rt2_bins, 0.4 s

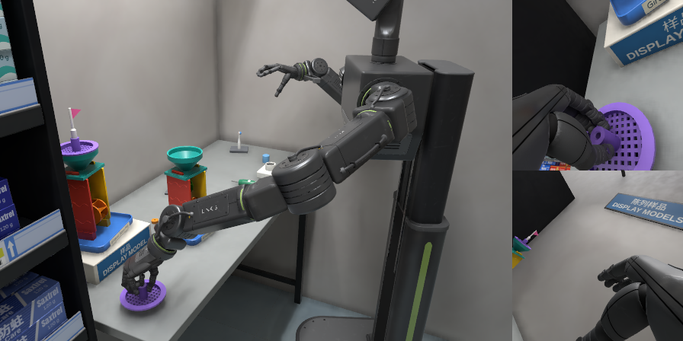R 352 -372 357, 69 32 -65, 59 27 76, 81, tips 13 -10 103, 18 89 104, 3 90 105, -11 90 102, -24 88 86. L 617 366 43, 1 0 -100, -98 -18 -1, 13, tips 12 -25 104, 20 -51 105, 5 -51 105, -8 -34 51, -17 -33 47. Base. Camera 325 1114 675, 4 -91 -40, -100 -5 1

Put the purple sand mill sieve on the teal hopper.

0 128 128 128 128 128 128 0 128 128 128 128 128 128 128 128 128 128 128 128 128 128 128 128 128 129 128 128 128 255 128 128 128 128 128 128 128 128 128 128 127 126 127 127 126 128 128 128
